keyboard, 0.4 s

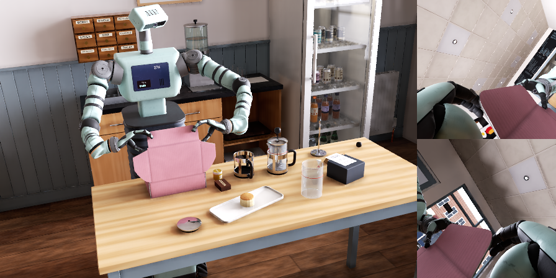R -286 650 1571, 87 49 -1, 48 -87 5, 57, tips 15 6 105, 17 74 106, 3 77 105. L -77 650 1634, -72 49 -49, 44 87 23, 57, tips 15 -6 105, 17 -74 106, 3 -77 105. Base. Camera 897, -2 38 93, 100 6 0

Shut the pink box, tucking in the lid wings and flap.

R> a4 f8 w14 k12 q9 l1 x4 thumb 0 -9 -1 index 0 6 0 middle 0 1 0 L> a4 f8 w14 k11 e9 l6 x2 thumb -1 11 -1 index 0 -7 -1 middle 0 -2 0
